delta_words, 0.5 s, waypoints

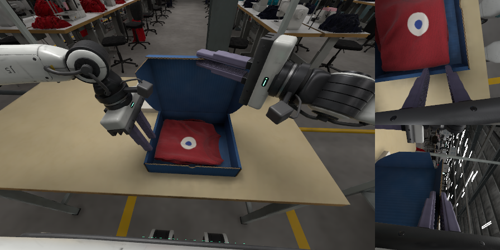R 37 134 332, -79 2 61, 0 -100 3, 10. L -124 359 245, 21 98 -1, -5 0 -100, 36. Base. Head 3 49. Camera 1257, 0 75 66, 100 0 0

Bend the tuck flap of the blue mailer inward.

R down 14 away 2 tipaway 17 close 1 L down 2 tipaway 0 open 1 B500500500 E501500
